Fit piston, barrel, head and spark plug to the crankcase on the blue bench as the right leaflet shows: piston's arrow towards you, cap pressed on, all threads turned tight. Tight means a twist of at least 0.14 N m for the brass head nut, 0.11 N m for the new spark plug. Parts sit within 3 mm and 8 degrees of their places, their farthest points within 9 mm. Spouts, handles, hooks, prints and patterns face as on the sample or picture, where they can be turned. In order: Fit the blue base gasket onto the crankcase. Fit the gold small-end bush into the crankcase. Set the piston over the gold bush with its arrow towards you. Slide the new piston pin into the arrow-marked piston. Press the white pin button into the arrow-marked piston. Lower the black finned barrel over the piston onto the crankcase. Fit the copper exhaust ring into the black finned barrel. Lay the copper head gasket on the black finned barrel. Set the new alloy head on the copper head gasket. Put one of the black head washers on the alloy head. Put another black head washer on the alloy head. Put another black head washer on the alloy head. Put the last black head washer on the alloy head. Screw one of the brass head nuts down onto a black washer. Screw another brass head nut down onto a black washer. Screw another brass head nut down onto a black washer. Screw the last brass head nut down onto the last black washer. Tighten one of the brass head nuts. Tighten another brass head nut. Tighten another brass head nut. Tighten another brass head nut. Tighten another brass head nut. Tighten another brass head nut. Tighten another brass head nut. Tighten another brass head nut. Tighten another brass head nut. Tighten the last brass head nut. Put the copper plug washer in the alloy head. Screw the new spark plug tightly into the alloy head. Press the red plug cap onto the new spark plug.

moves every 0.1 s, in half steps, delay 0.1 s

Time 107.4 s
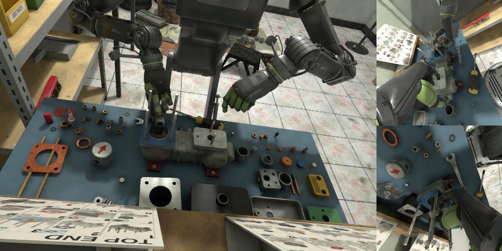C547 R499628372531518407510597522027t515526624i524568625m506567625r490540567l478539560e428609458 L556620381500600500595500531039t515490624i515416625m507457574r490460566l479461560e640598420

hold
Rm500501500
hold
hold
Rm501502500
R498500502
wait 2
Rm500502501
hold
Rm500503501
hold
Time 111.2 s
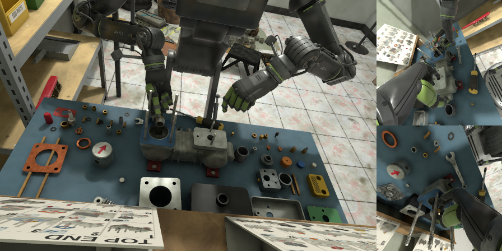C547 R498628371526517405511597521011t516533624i524558625m506559625r490541557l479540552e431612458 L556620381500600500595500531039t515490624i515416625m507457574r490460566l479461560e640598420

R511496502500510500500t501524491i497488495m499488494r500501499l500501499
Rm500488494
R506498501500502498500r500501499
hold
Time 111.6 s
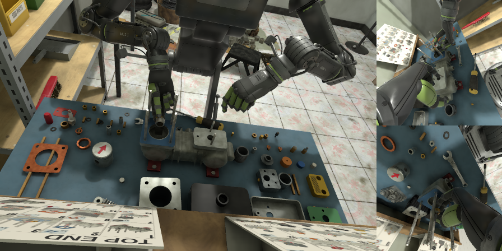C547 R499628371520517404512597520010t516533624i524559625m505558625r490542556l478541551e435615458 L556620381500600500595500531039t515490624i515416625m507457574r490460566l479461560e640598420

hold
R504498501t502528488i497485494m499486493
R506498501500502500500t503534483i497482492m499483491
R507498503498504500500t503535483i496481492
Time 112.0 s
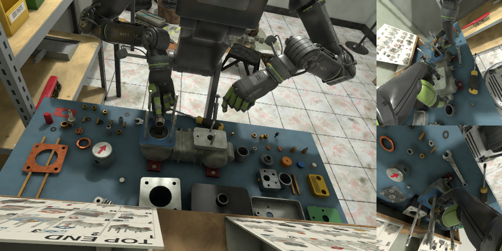C547 R499628371519517403513597520009t516534624i524559625m505558625r490543556l478542551e435615458 L556620381500600500595500531039t515490624i515416625m507457574r490460566l479461560e640598420

R507498505498506500500i496481491
R509498504498508500500m501483490e526516507
R509498506498510500500
R505502505500510500500
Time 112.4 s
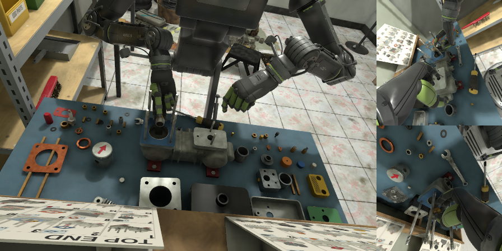C547 R500628372514516402514598518005t516537623i528556624m505558625r490543556l478542551e440618459 L556620381500600500595500531039t515490624i515416625m507457574r490460566l479461560e640597421

R503502506500508500500m499481489
Rt502528487i492486493m499483490
R499500504500502500500t504531485i491484493m498480489
Rt504524490i492486494m499483491
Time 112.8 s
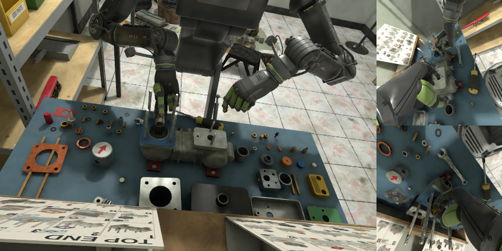C547 R500628372510516402514598517005t514537623i528556624m506559625r490543556l478542551e442619460 L556620381500600500595500531039t515490624i515416625m507457574r490460566l479461560e640598421

Rt504520492i495486494m500485492
Rt504519493i497486495m498488494
Rt505516494i497488495m498499499
R500498500t506512496i496488496m500508504
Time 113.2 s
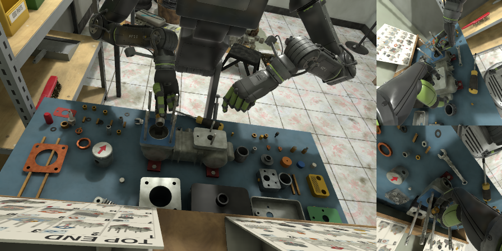C547 R500628372509516402514598517002t512537623i525561626m506547620r490543556l478542551e442619460 L556620381500600500595500531039t515490624i515416625m507457574r490460566l479461560e640598421

Rt506509497i497488496m501508504
Rt505507498i498488496
R500498502t504506499m500501501
Rt503505499i497486495
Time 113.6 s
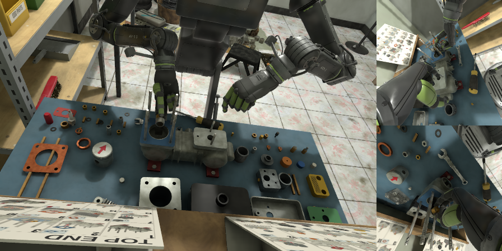C547 R500628372509515402514598517007t514536623i525562626m506555624r490543556l478542551e442619460 L556620381500600500595500531039t515490624i515416625m507457574r490460566l479461560e640598421

Rt504504499i498491497
Rt503503499i498493498m500501500
R500498502500500498500r499500501l500500501
R500498502496502489500
